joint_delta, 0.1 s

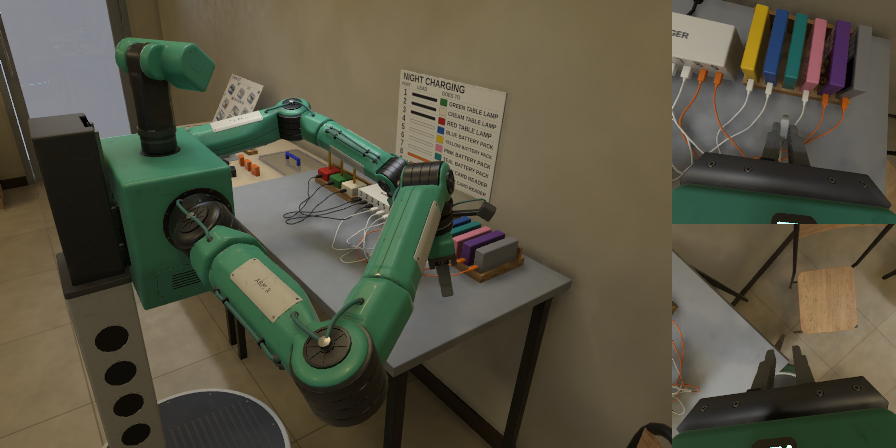R joints 122 90 -101 125 -92 102 -112, 427 -486 216, 21 -14 -97, -57 -82 0, 25. L joints 101 -5 -104 76 74 -76 88, 658 -153 116, 49 3 -87, 4 -100 -1, 12. Torso joints 541. Base. Camera -145 -1023 723, 47 76 -45, 85 -52 1

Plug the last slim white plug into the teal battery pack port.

R500501500500500500500500 L456483483435472538467489
